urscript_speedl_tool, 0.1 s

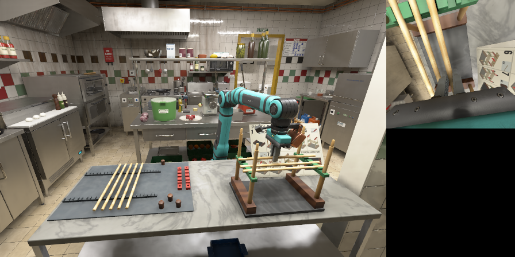R 360 386 685, -1 100 0, -10 0 99, 11. Base. Camera 589, 0 34 94, 100 0 0

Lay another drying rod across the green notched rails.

speedl(in_tool([0.001, 0.001, 0.036, 0.00, 0.00, 0.00]), a=5)
rq_move(241)
set_base([0.000, 0.000, 0.00])
